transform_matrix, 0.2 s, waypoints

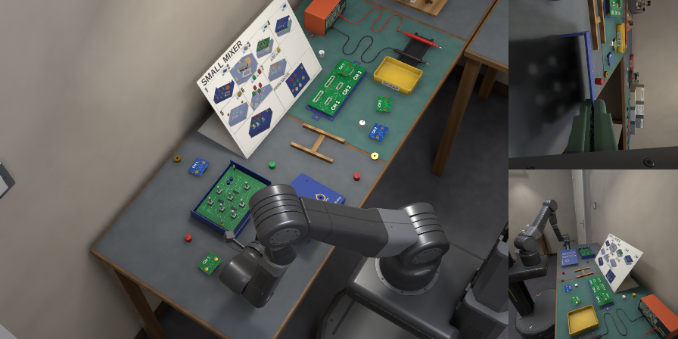R 382 83 87, -3 -95 -31, -1 -31 95, 1. Base. Camera -75 752 1652, 34 -41 -85, -83 -56 -6
matrix: 1.000 -0.006 -0.029 0.382 -0.030 -0.307 -0.951 0.083 -0.003 0.952 -0.307 0.087; gripper: 0.001
base: 0.000 0.000 0.000

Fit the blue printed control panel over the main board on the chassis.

matrix: 1.000 -0.006 -0.030 0.384 -0.030 -0.305 -0.952 0.083 -0.003 0.952 -0.305 0.117; gripper: 0.000
